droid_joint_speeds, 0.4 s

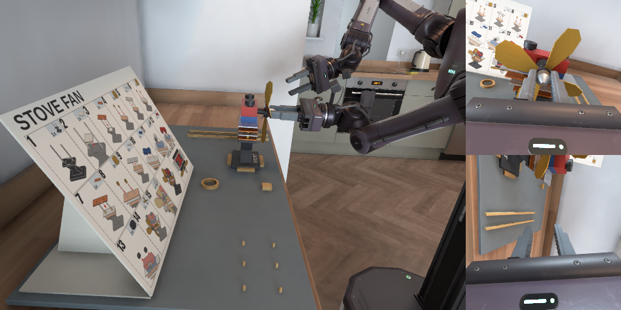R joints 133 40 -147 126 -10 -44 -142, 581 -116 205, 89 24 -40, 34 23 91, 34. L joints 76 28 -119 96 64 -60 -113, 653 64 166, 100 -3 0, -3 -98 17, 22. Torso joints 775. Base. Camera 757 853 381, 0 -91 -40, -100 -2 5

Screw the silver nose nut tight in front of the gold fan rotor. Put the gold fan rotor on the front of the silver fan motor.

[0.00, 0.00, 0.00, 0.00, 0.00, 0.00, 0.00, 0.69, 0.56, -0.20, -0.64, 0.04, -0.24, -0.37, -1.33, 0.85, 0.000, 0.000, 0.000, 0.000]
